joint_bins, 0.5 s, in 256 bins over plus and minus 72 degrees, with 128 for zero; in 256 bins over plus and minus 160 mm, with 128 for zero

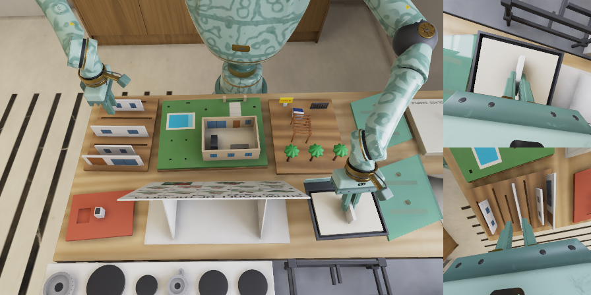R joints 99 67 -113 108 -119 86 -81, 419 -363 172, 0 0 -100, 99 13 0, 20. L joints 73 41 -86 68 -136 69 27, 618 339 104, 37 8 -93, 20 -98 0, 8. Torso joints 408. Base. Camera 915 48 878, -49 -8 -87, -13 99 -2

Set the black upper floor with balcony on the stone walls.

128 128 128 128 128 128 128 47 146 146 126 170 122 156 136 0 128 128 128 128
